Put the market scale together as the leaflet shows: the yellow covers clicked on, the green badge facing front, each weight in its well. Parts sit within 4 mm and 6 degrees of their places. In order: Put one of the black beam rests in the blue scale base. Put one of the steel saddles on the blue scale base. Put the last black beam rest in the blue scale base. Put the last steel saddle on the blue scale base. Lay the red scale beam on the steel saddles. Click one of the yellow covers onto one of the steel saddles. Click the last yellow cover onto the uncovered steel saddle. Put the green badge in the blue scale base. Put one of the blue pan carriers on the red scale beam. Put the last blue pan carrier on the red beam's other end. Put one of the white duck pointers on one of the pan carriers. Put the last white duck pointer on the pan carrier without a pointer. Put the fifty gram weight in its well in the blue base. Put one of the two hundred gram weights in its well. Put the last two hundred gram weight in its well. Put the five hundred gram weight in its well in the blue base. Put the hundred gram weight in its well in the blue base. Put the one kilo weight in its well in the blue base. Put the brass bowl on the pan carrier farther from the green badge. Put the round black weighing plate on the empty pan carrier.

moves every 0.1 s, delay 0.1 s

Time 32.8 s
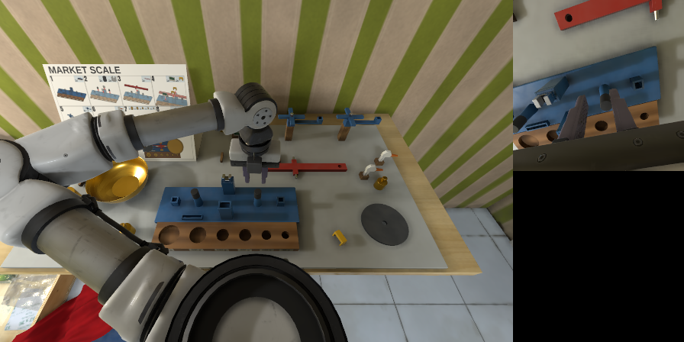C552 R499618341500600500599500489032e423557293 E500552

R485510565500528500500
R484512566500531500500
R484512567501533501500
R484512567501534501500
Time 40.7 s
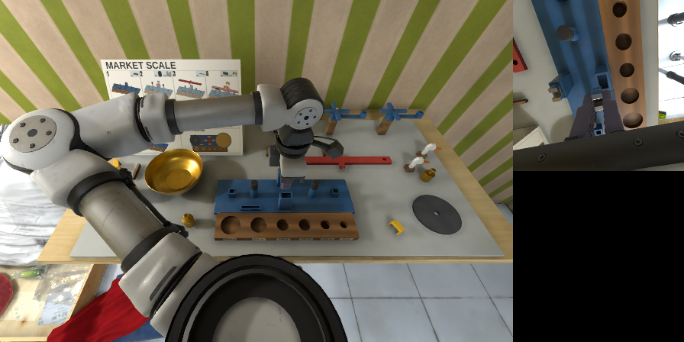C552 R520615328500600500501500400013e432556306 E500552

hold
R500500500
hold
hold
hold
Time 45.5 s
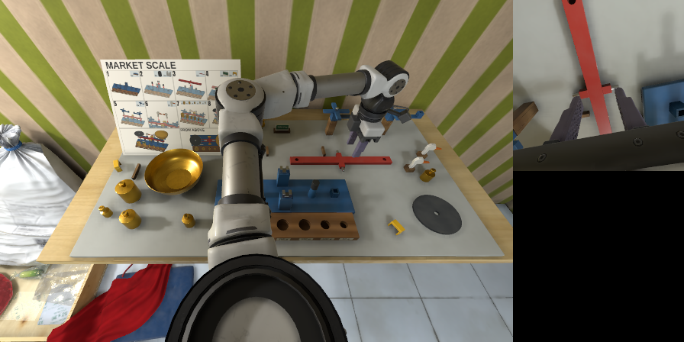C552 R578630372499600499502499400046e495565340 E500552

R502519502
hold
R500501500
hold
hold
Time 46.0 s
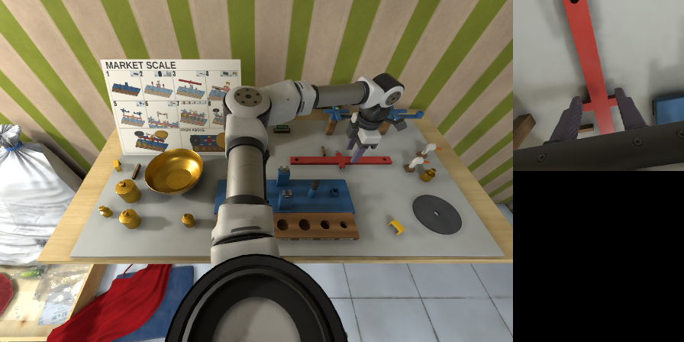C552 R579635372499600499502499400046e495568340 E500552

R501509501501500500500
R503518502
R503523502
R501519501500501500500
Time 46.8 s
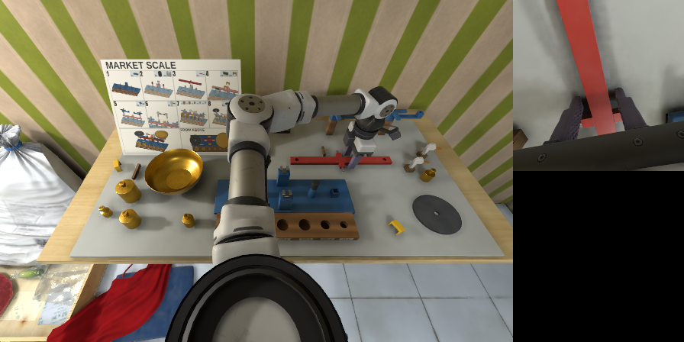C552 R580644373499600500501500400046e496572341 E500552

R500500500500500500460
R500500500500500500460
hold
R500500500500500500464
hold
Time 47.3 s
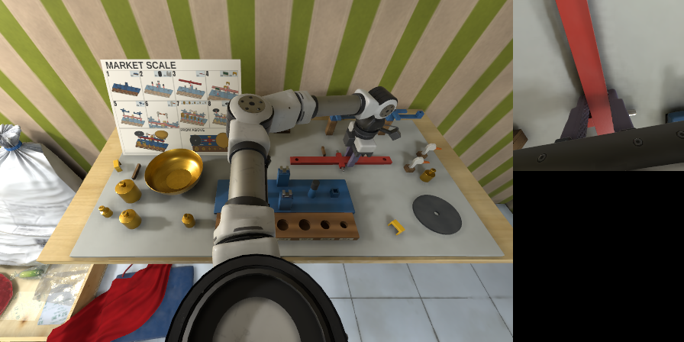C552 R580644373499600500501500400028e496572341 E500552

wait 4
R500489500
R499477500
R497461498
R494451495
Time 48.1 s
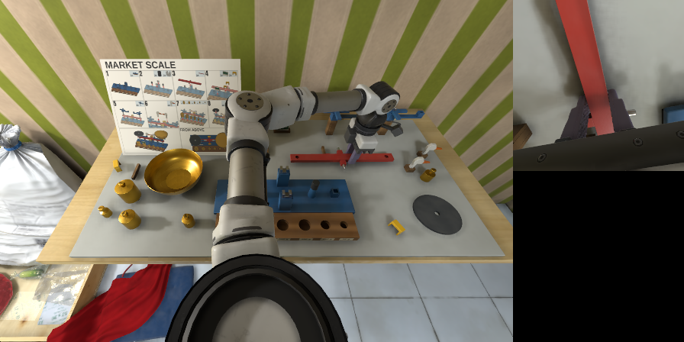C552 R579637373500600500501500400028e495568340 E500552

R488446491
R482449487
R473457481
R466465477
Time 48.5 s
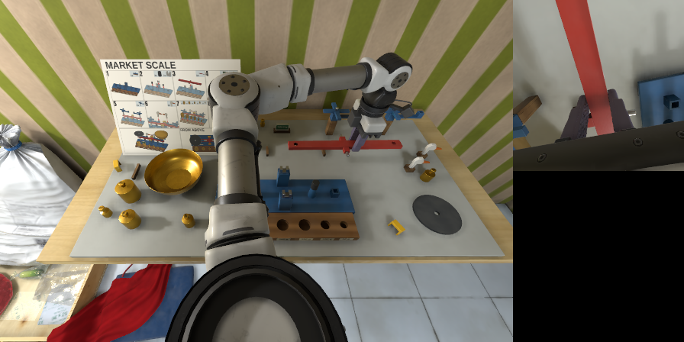C552 R573617368500600500501500400028e487558338 E500552

R459475471e455489488
R453484467e451494485
R449494464e445496480
R447499464
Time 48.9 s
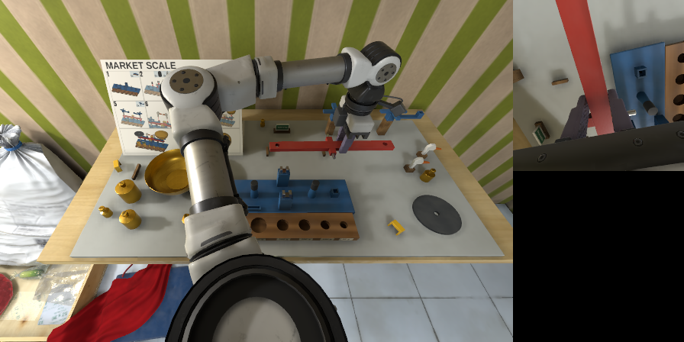C552 R555611356500600500501500400028e467555332 E500552

R447502463
R448503463
R454503467499500500500
R462504473
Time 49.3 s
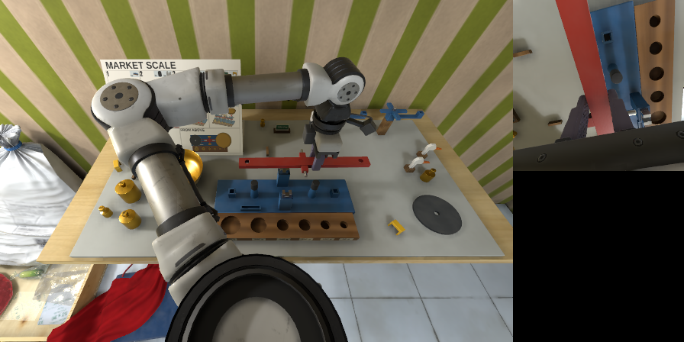C552 R535612342501600500501500400028e446555320 E500552

R475508482
R486511490
R495507496
R498502499
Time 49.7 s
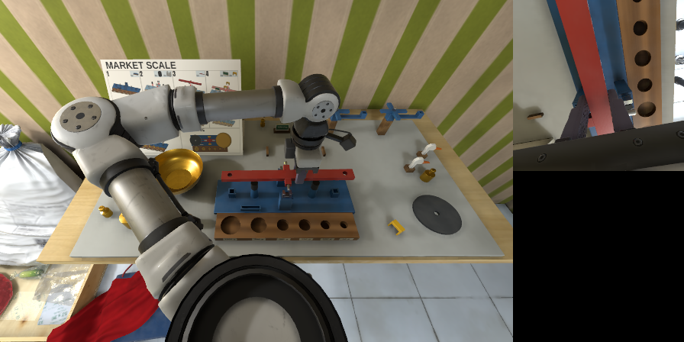C552 R528616337501600500501500400028e439558314 E500552

hold
hold
R500497500500500502500
hold
hold
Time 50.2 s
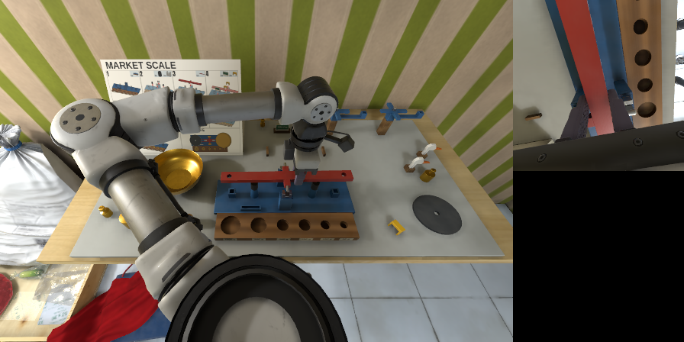C552 R528616337500600500501500400028e440557315 E500552

R500501499
R500504499
R500504499
R500501500
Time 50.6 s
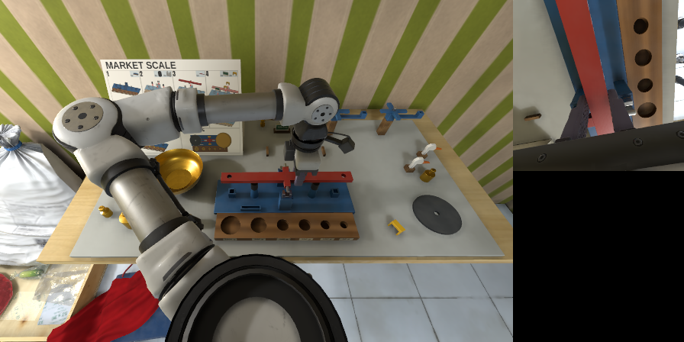C552 R528618336500600500501500400028e440558315 E500552

R499501500
R499502500
R499505499
R500507499
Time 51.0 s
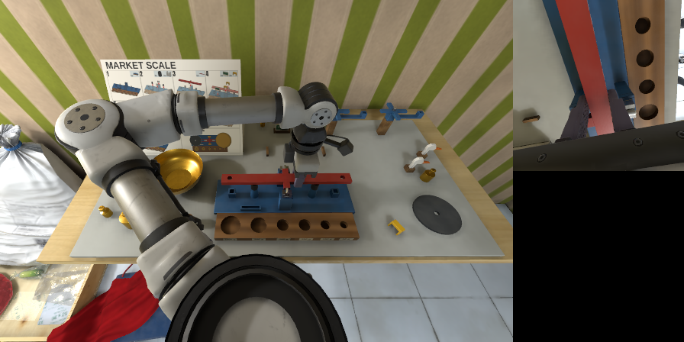C552 R528620337500600500501500400028e440559315 E500552

R500505500
hold
R500499500500500501500
hold
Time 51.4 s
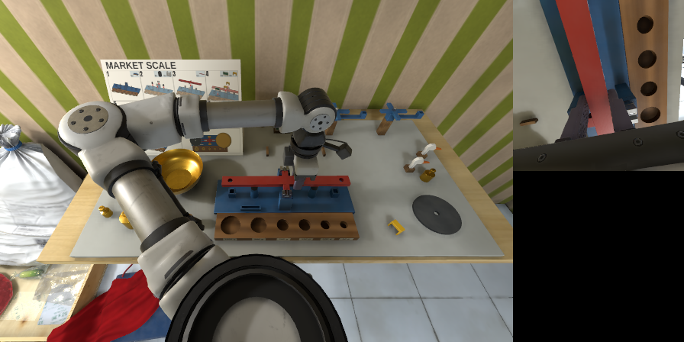C552 R528622336500600500501500400028e440560316 E500552

hold
R500501500500500500512
hold
hold
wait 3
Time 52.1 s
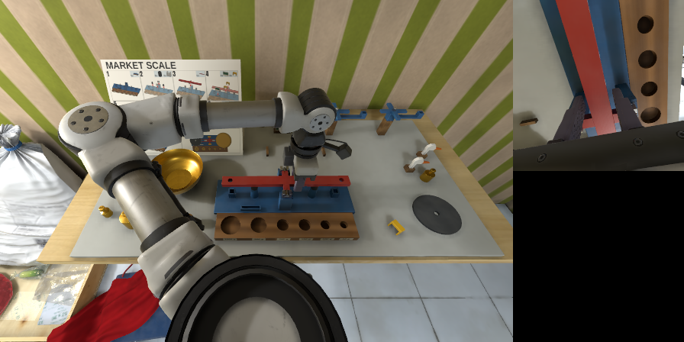C552 R528622337500600500501500400040e440560316 E500552

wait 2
R500490500
R503479499500500500512
R514473495500498500500
R528476489500496500500
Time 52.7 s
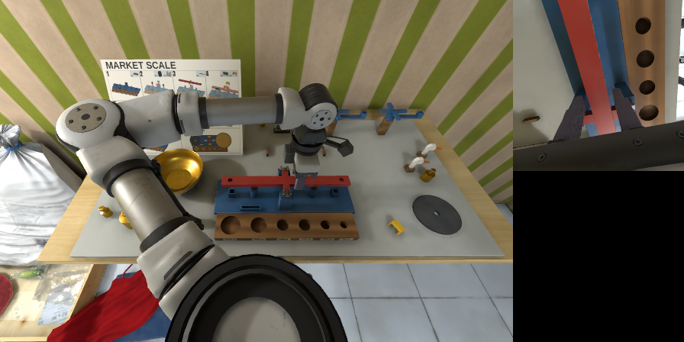C552 R529617336500600500501500400040e441556316 E500552

R546484483500493500500
R557492480500491500500
R564499478500489500500
R564503477500487500500
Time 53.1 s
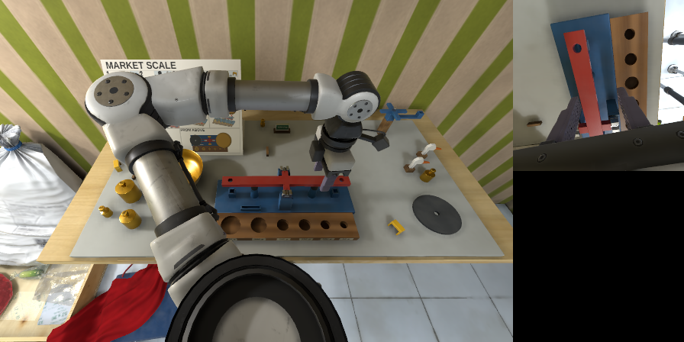C552 R547611330500600500511500401052e460549327 E500552

R565507476500486499500
R564509476500486499500
R563514477500486499500e568502515
R561519478500487499500
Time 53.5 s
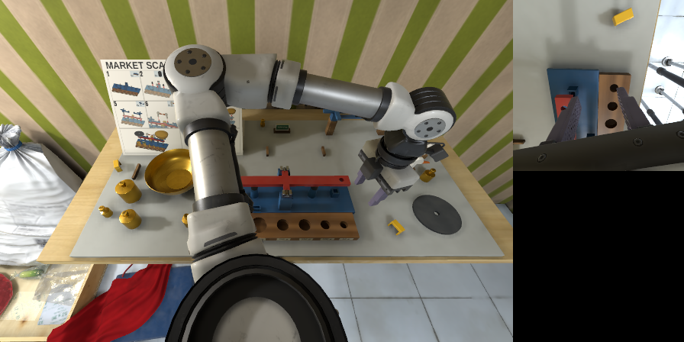C552 R573614320499600500530500405052e488547335 E500552

R554527481500489499500
R544533485500492499500
R528535490500495499500
R514531496500497499500
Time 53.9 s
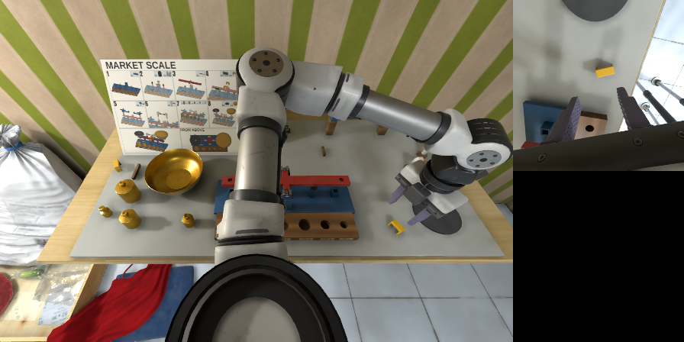C552 R593625312499600500543500410052e509552337 E500552

R504520500
hold
hold
hold
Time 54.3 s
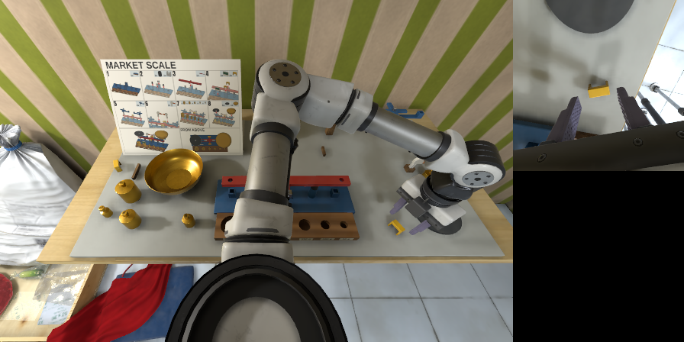C552 R595632312500600500545500411052e510554338 E500552

R500509499500501500500
R500518499500502500500
R499523499
R500520500500501500500
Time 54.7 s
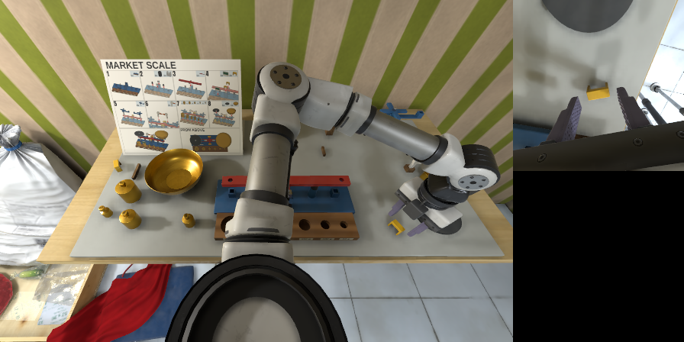C552 R595636312500600500543500410052e511557338 E500552

R500513500
hold
hold
R500500500500500500460
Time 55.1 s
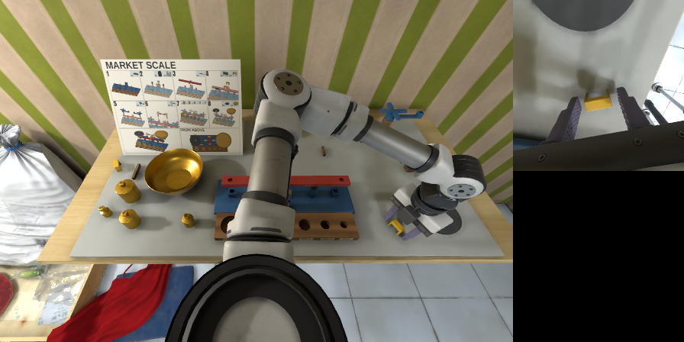C552 R595641312500600500543500410052e512559339 E500552

R500500500500500500460
R500500500500500500460
R500500500500500500460
R500500500500500500467
hold
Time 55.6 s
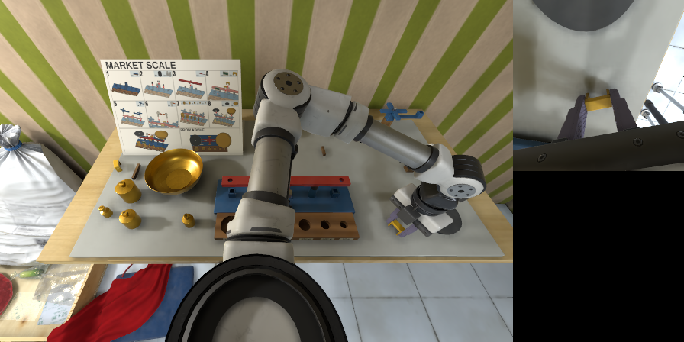C552 R595641312500600500543500410033e512559339 E500552

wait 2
R495492501500499500500
R489484502500497500500
R474479505500493500500
R459479508500488500500
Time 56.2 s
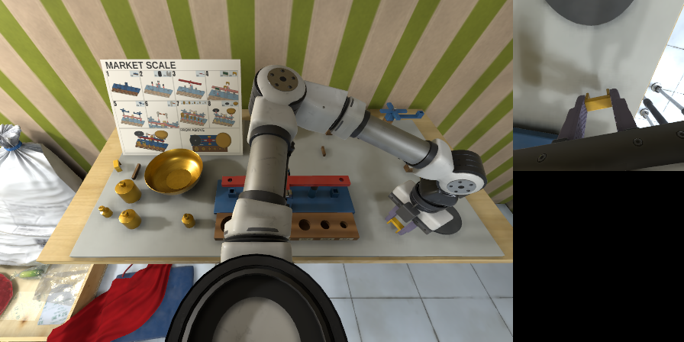C552 R591636312500600500547500412033e506555338 E500552

R445478511500480500500
R438476512500473500500
R435475513500468501500e429481482
R435475513499465501500e427496479
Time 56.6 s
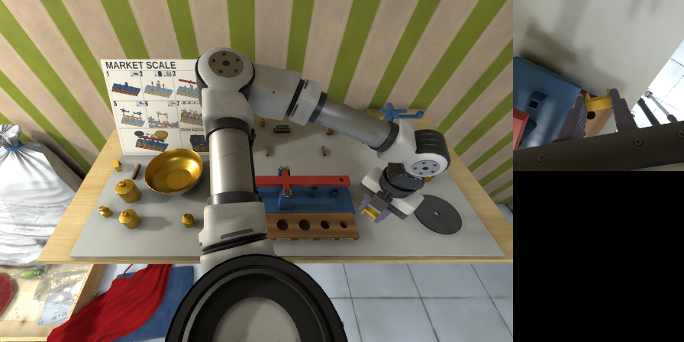C552 R567626317501600500574499432033e480547334 E500552

R435476513499464501500e427500473
R434476513499464501500e429494464
R434475513500467501500e433488455
R436476512500470501500e438500455
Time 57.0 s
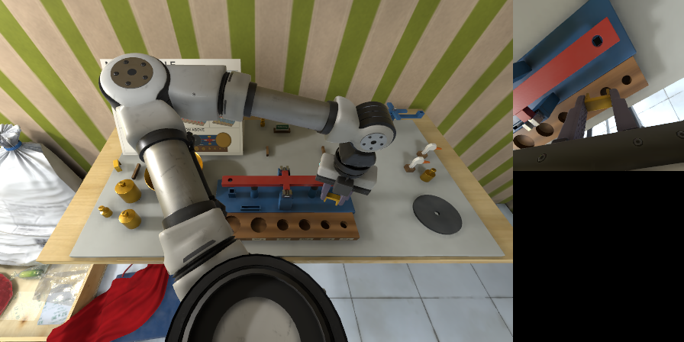C552 R541616323501600500597499475033e451545320 E500552

R442480511500477501500e446512459
R452487510499484500500e457514464
R468499506499491500500e474510476
R483509503500496501500
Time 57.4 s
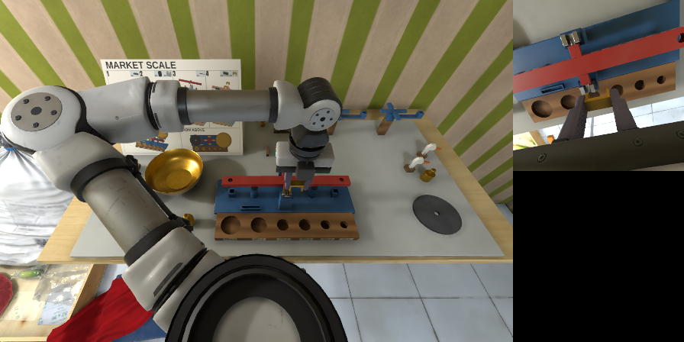C552 R522611326501600500600499499033e433550305 E500552

R493510502
R498505501
hold
hold
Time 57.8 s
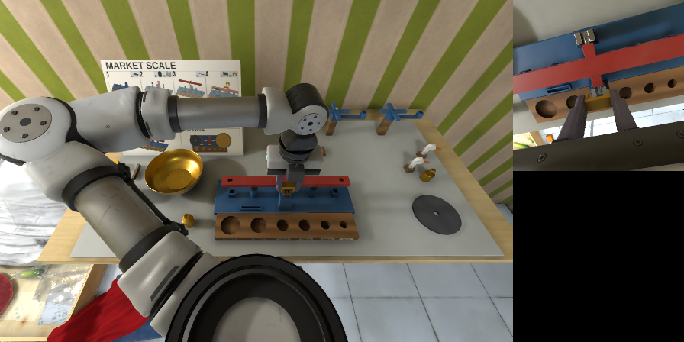C552 R520614327500600500600500500033e432551305 E500552

R500503500
R500506500
R500506500
R501504501
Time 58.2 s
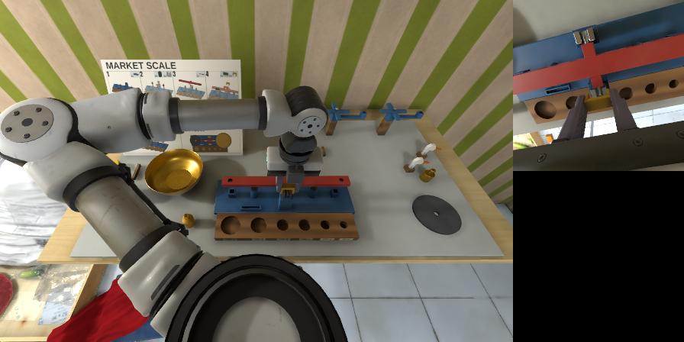C552 R520615326500600500600500500033e432551305 E500552

R501504501
R500505500
R500507500
R500508500
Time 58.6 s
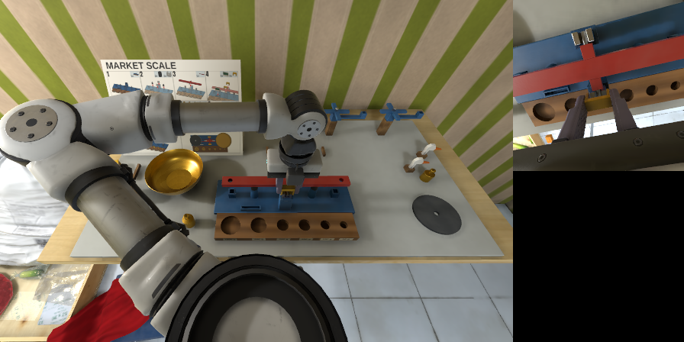C552 R520617327500600500600500500033e432552305 E500552

R500508500
R500507500
R500505500
hold
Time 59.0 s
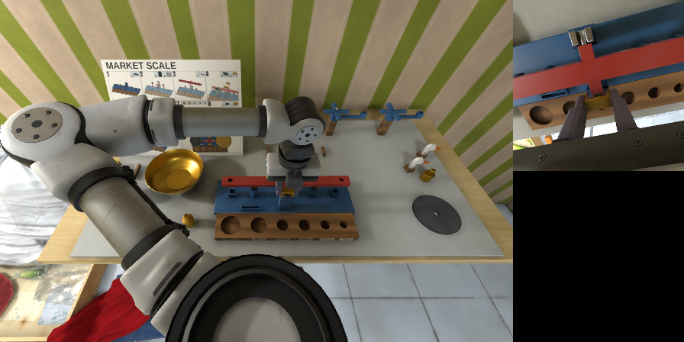C552 R520620327500600500600500500033e432553306 E500552

hold
R500505500
R500507500
R500509500
R500511500
R499512500
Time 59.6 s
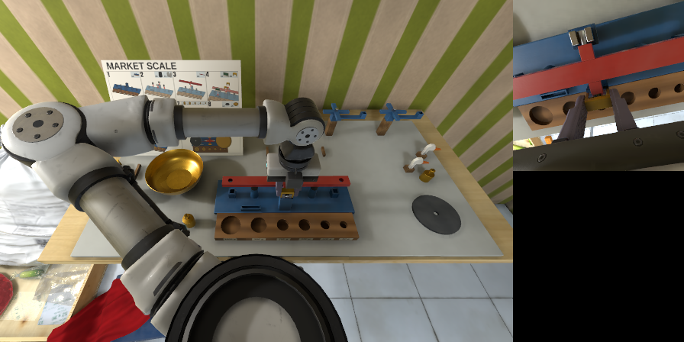C552 R521620327500600500600500500033e433554306 E500552

R499511500
R499507500500500500500
R499503500
R499500500
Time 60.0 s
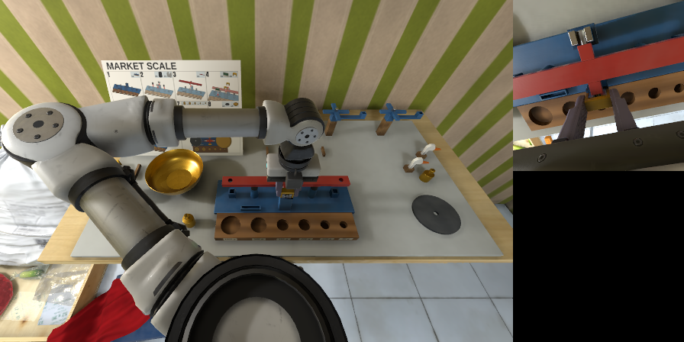C552 R520620327501600500600499500033e432553306 E500552

R499497500
hold
hold
R499498500500500500513
R499500500
